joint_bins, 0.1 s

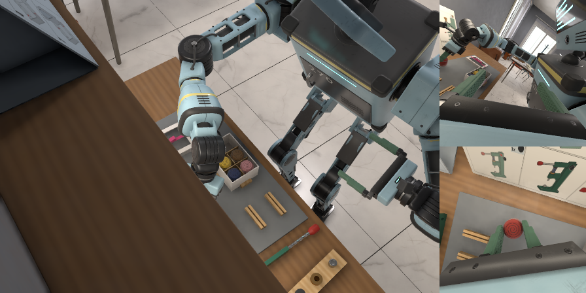R joints 114 14 -88 72 -108 73 40, 658 -38 85, 33 11 -94, 33 -94 0, 39. L joints 46 40 18 128 -50 82 -12, 354 220 310, -1 -100 -7, -94 -1 34, 110. Torso joints 380. Camera 1011 357 1232, -40 -36 -84, -70 71 3

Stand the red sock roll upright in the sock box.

131 138 129 150 127 134 143 67 128 128 128 128 128 128 128 255 128
